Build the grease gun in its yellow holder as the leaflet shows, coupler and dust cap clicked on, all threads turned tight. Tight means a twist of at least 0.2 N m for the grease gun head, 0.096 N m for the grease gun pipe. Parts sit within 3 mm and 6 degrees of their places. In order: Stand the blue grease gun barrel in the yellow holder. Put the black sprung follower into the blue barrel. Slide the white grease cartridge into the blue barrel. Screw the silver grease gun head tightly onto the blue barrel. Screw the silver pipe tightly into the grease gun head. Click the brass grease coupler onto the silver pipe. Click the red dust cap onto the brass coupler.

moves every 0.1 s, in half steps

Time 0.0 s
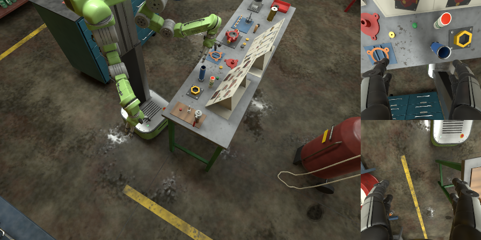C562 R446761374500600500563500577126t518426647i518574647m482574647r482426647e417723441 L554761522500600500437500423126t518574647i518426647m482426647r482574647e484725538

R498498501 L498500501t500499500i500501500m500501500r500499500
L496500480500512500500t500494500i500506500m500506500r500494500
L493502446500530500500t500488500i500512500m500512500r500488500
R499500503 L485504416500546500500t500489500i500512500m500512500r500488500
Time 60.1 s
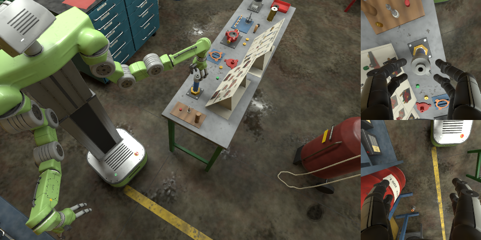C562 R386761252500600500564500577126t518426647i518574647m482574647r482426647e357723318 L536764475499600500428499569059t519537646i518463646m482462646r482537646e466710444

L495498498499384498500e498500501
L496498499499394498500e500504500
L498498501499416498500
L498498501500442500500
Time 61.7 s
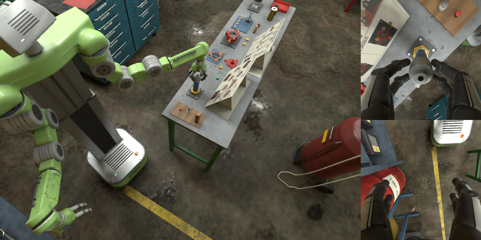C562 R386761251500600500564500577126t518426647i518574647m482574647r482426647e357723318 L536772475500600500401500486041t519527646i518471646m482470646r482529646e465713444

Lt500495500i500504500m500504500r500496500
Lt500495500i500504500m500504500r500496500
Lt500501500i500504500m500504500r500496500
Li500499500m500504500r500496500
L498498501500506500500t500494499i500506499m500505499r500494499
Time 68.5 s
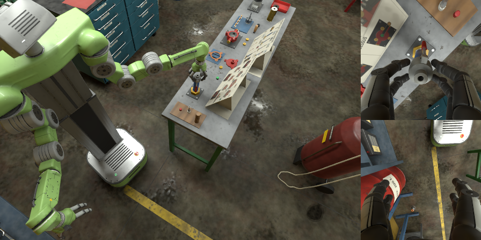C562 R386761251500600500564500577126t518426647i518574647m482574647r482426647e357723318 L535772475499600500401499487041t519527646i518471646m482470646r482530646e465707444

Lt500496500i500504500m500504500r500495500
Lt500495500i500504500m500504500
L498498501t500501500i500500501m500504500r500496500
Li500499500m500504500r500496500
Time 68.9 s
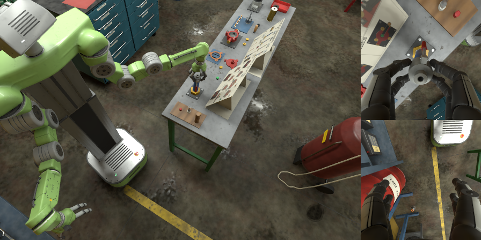C562 R386761251500600500564500577126t518426647i518574647m482574647r482426647e357723318 L535772475499600500401499487038t519526647i518473647m482474646r482525646e465707444

L496498501499504498500t500498500i500502500m500501500r500499500
L496498501499528498500t500486496i500517495m500513496r500486495
L497498499502558499500t500480494i500525492m500522493r500478492
L497500499502584499500t500480492i500528489m500525490r500475490
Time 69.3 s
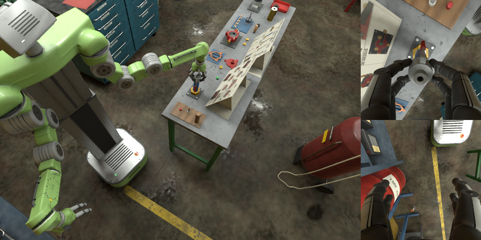C562 R386761252500600500564500577126t518426647i518574647m482574647r482426647e357723318 L535772475500600500401500515032t519523646i518475646m482476646r482522645e465709444

L497498499500600500500t499478491i500530487m500528488r500473489
L496498501500608500500t499476490i500534485m500531486r500470487
L498498501500610500500t499474489i500537483m500534484r500467484
L496498499500608500500t499473487i500538481m500536482r500465482
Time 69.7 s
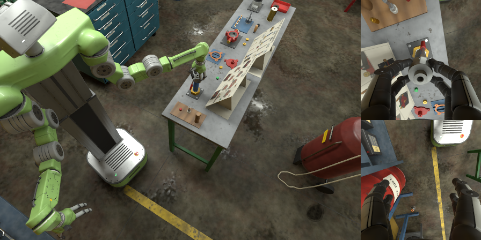C562 R386761251500600500564500577126t518426647i518574647m482574647r482426647e357723318 L536772475500600500440500580030t520522646i518476646m482477645r482521645e465712444

L496498499500608500500r500466483
L496498499502610499500
L496498499502610499500
L496498499500608500500
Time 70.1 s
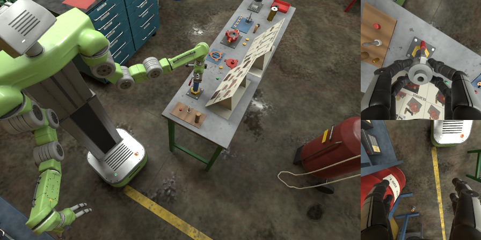C562 R386761251500600500564500577126t518426647i518574647m482574647r482426647e357723318 L536772475500600500515500599030t520521645i518476646m482477645r482521645e465716443

L496498499500608500500
L496498501500608500500
L496498501500606500500
L496500501500590500500
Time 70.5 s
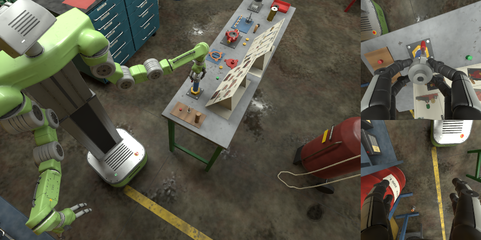C562 R386761251500600500564500577126t518426647i518574647m482574647r482426647e357723318 L535772475500600500579500561029t520521645i518476646m482477645r482521645e465719444

L496500501502568499500
L496498499500542500500
L496498499500520500500
L498498501500508500500
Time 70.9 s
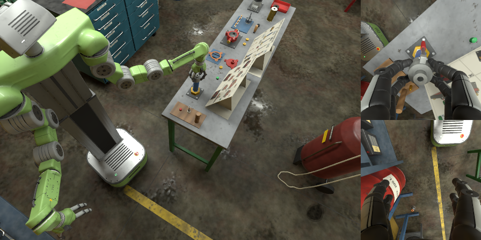C562 R386761251500600500564500577126t518426647i518574647m482574647r482426647e357723318 L535772475500600500592500538029t520521645i518476646m482477645r482521645e466721444

hold
Lt497475488i501538481m501536482r501466482
Li501538481m501536482r501466482
Li501538481m501536483r501466483
Li501538481m501536482r501466483
Lt499480492i501530487m501528488r501473488
Lt499493498i500511497m500510497r500490497
Lt500501500i500499500m500500501r500501500
Lt500501500i500499500m500499500
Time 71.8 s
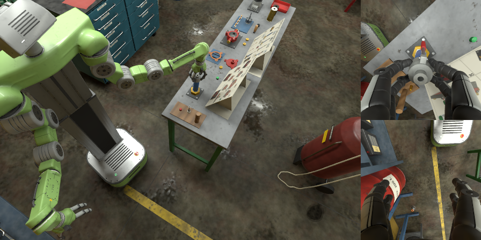C562 R386761251500600500564500577126t518426647i518574647m482574647r482426647e357723318 L535772475500600500593500537034t520523646i518474646m482476646r482523645e466721444

L496494499t500501500i500499500m500499500r500501500
L496484501t500501500i500498500m500498500r500501500
L498470501499498498500t499505500i500495500m500495500r500506500
L498460501499488498500t498513500i500488500m500488500r500513500
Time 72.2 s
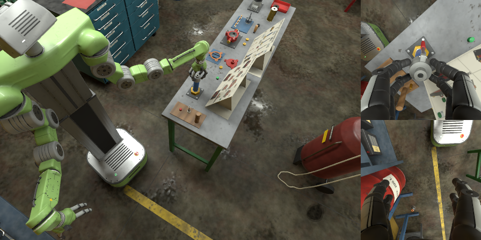C562 R386761252500600500564500577126t518426647i518574647m482574647r482426647e357723318 L536769475501600500592500538041t520527646i518471646m482472646r482527646e466719444

L496460499500476500500i500490500m500487500r500514500
L496474499501456502500t499508500i500494500m500492500r500508500
L497488499500434500500t500502500m500498500r500503500
L497498499500412500500r500500501
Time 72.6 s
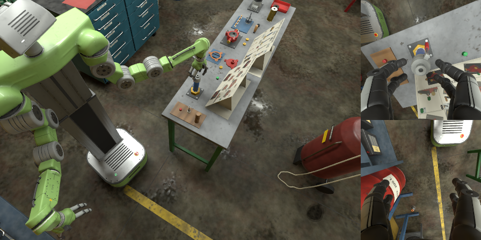C562 R386761251500600500564500577126t518426647i518574647m482574647r482426647e357723318 L535764475501600500571499570058t519537646i518463646m482462646r482537646e466715444

L498498501500396500500
L498498501500388500500
L497498499500388500500
L497498499500388500500e502490499
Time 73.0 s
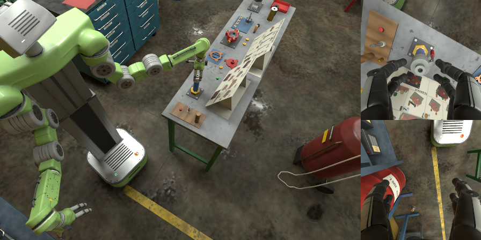C562 R386761251500600500564500577126t518426647i518574647m482574647r482426647e357723318 L535765475500600500499500600058t519537646i518463646m482463646r482537647e465711444

L497496499500386500500e503498501
L497498499500386500500e503502501
L497498499500388500500e501500502
L496498501500388500500e501498502
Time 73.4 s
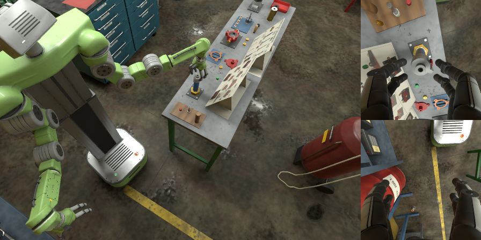C562 R386761251500600500564500577126t518426647i518574647m482574647r482426647e357723318 L536764475499600501426499567058t519537646i518463646m482463646r482537647e466710444

L496498501499390498500e501502502
L496498499499406498500
L496498499500428500500e500496500
L497496499500456500500
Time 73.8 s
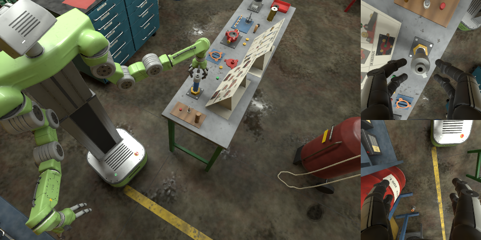C562 R386761251500600500564500577126t518426647i518574647m482574647r482426647e357723318 L535764475500600500401500516058t519537646i518463646m482463646r482537647e465710444

Re500498500 L497498499500478500500e503506501
hold
hold
hold
hold
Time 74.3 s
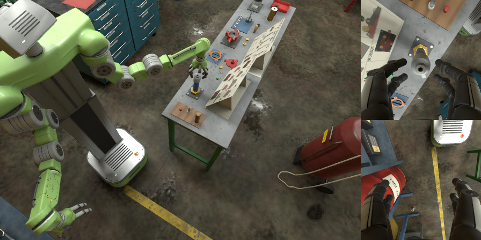C562 R386761251500600500564500577126t518426647i518574647m482574647r482426647e357723318 L535764475499600500400499506058t519537646i518463646m482463646r482537647e466711444

L498516501t500498500i500503500m500503500r500497500
L498532501499500498500t500495500i500505500m500505500r500495500
L498536501r500495500
L498528501t500496500i500505500m500505500r500495500
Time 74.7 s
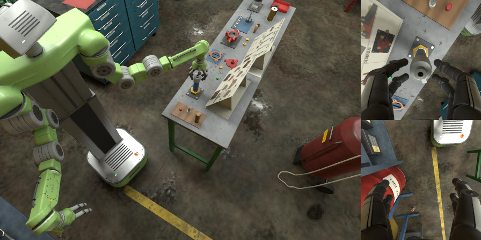C562 R386761251500600500564500577126t518426647i518574647m482574647r482426647e357723318 L536770475500600500400500506051t519533646i518466646m482466646r482533647e465714444

L498516501t500496500i500505500m500505500r500495500
L497506499t500496500i500505500r500495500
L497498499500500500500t500496500i500505500m500504500r500495500
Lt500496500i500505500m500504500r500495500
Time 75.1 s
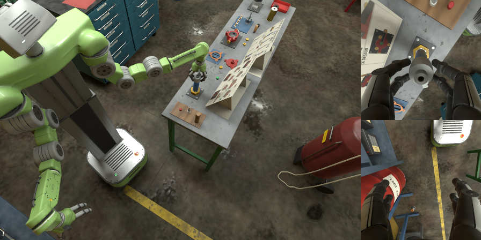C562 R386761251500600500564500577126t518426647i518574647m482574647r482426647e357723318 L536772475500600500400500506041t519529646i518472646m482471646r482528647e465715444

Lt500496500i500505500m500504500r500495500
Lt500496500i500505500m500504500r500495500
Lt500501500i500499500m500504500r500499500
L498498501500504500500i500499500m500504500
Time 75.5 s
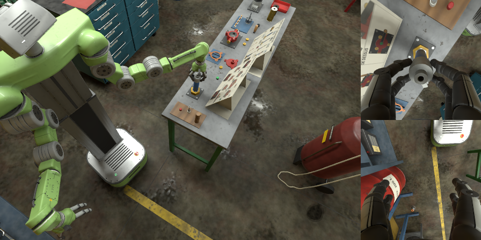C562 R386761251500600500564500577126t518426647i518574647m482574647r482426647e357723318 L536772475500600500400500506038t519527647i518474647m482475646r482525647e465715444

L498500501500530500500t500494499i500508498m500507499r500491498
L497500499500558500500t500483495i500524492m500521492r500476491
L496498499499584498500t500476491i500533486m500529487r500467485
L497498499499602498500t499478492r500469486
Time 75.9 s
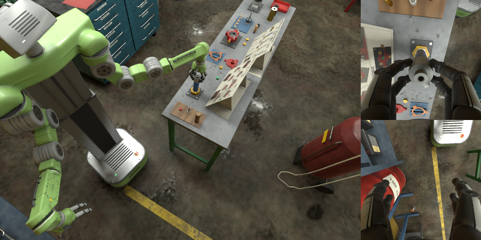C562 R386761252500600500564500577126t518426647i518574647m482574647r482426647e357723318 L536773475500600500409500542033t519524646i518476646m482478646r482522646e466716444

L497498499500610500500t499477491i500535484m500531485r500466484
L497498499500612500500t499475489i500538481m500535482r500464481
L496498499500610500500t499474488i500540480m500537481r500462480
L496498501502610499500m500536481
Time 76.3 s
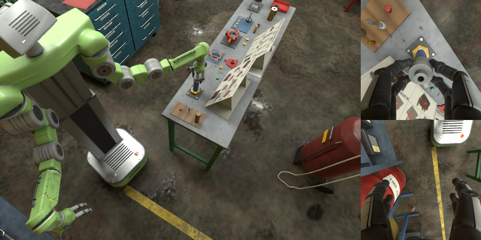C562 R386761251500600500564500577126t518426647i518574647m482574647r482426647e357723318 L536773475499600500477500597032t519523646i518476646m482478645r482521646e466719444

L496498499502612499500t499474489
L496498499500612500500
L496498501500610500500
L496498501499610498500
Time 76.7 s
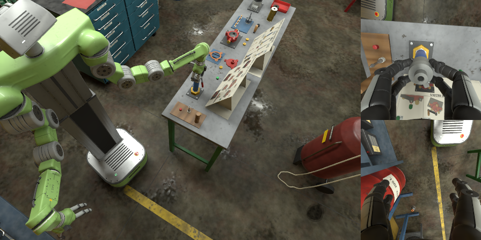C562 R386761251500600500564500577126t518426647i518574647m482574647r482426647e357723319 L536773475499600500554500584031t520523645i518476646m482478645r482521646e467723444

L496498501499610498500
L496498501502608499500
L498498501502592499500
L498498501500570500500
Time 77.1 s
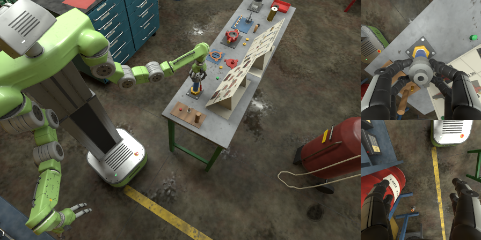C562 R386761251500600500564500577126t518426647i518574647m482574647r482426647e357723319 L536773475500600500596500528031t520523646i518476646m482479645r482521646e467725444

L498498501500542500500
L496498501499520498500t499477490i500537482m500533484r500466483
L496498501499508498500t499476490i500538481m500534483r500465482
Lt499474489i500540480m500536482r500463481
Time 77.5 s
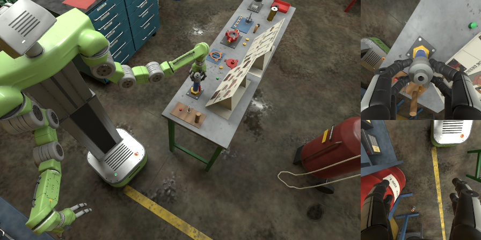C562 R386761251500600500564500577126t518426647i518574647m482574647r482426647e357723319 L536773475500600500599500513032t520523645i518476646m482479645r482521646e467726444

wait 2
Lt499486496i500522493m500519493r500480493
L498496501t499500500i500501500m500501500r500499500
Lt500501500i500499500m500499500r500501500
L498496501t500501500i500499500m500499500r500501500
L497484499t500501500i500499500m500499500r500501500
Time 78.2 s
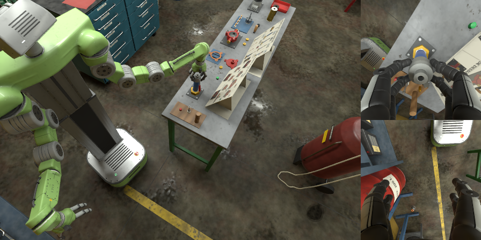C562 R386761251500600500564500577126t518426647i518574647m482574647r482426647e357723319 L536773475500600500599500513036t520525646i518473647m482476646r482524646e467726445

L497470499502498499500t500502500i500498500m500499500r500502500
L497460499502488499500t500509500i500492500m500490500r500511500
L496462499500476500500t499512500i500490500m500486500r500515499
L496474499498454501500t499508500i500492500m500486500r500511500
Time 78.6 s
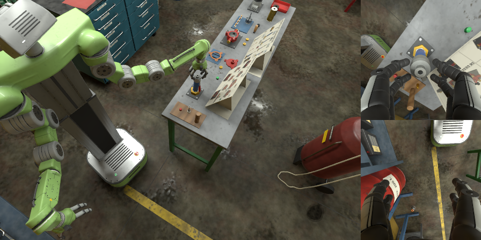C562 R386761251500600500564500577126t518426647i518574647m482574647r482426647e357723319 L536766475500600500598500522050t519533646i518467647m482468646r482533647e467722444

L498490501498432501500m500494500r500505500
L498498501500408500500m500499500
L498498501500390500500r500499500
L497498499500382500500
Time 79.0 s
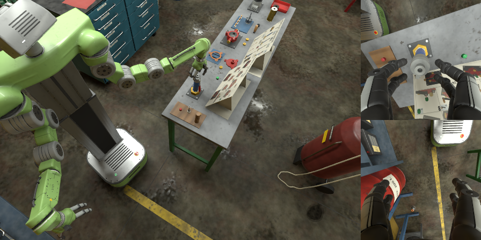C562 R386761252500600500564500577126t518426647i518574647m482574647r482426647e357723319 L536765475500600500566500575057t519536646i518463647m482462646r482538647e467718444

L497496499500380500500m500501500
L496498499500380500500
L496498499500380500500
L497498499500380500500e500484500
